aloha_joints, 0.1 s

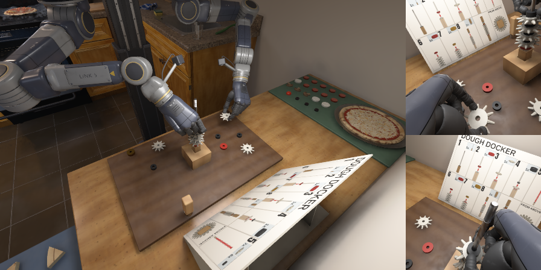R joints 36 78 -89 101 55 -55 71, 520 -9 178, -6 41 -91, 99 14 0, 9, tips 17 30 107, 18 63 109, 6 45 63, -10 42 56, -22 42 51. L joints 74 81 -111 108 78 -30 31, 451 187 98, -9 -40 -91, -97 22 0, 17, tips 15 -22 125, 15 -65 126, 6 -44 67, -10 -41 59, -21 -40 53. Torso joints 584. Base. Camera 878 -225 584, -57 39 -72, 55 84 2
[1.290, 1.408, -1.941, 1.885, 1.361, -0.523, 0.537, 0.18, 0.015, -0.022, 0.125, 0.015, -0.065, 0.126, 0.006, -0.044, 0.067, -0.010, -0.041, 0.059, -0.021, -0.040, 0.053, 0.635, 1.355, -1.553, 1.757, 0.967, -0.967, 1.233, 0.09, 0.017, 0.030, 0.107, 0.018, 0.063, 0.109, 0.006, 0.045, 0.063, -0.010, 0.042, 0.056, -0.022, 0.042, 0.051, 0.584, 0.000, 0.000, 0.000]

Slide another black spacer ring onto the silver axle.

[1.241, 1.440, -1.870, 1.922, 1.290, -0.587, 0.699, 0.02, 0.016, -0.030, 0.124, 0.016, -0.058, 0.125, 0.006, -0.044, 0.067, -0.010, -0.041, 0.059, -0.021, -0.040, 0.053, 0.641, 1.356, -1.553, 1.758, 0.971, -0.966, 1.227, 0.15, 0.017, 0.025, 0.107, 0.017, 0.066, 0.109, 0.006, 0.045, 0.063, -0.010, 0.042, 0.056, -0.022, 0.042, 0.050, 0.585, 0.000, 0.000, 0.000]
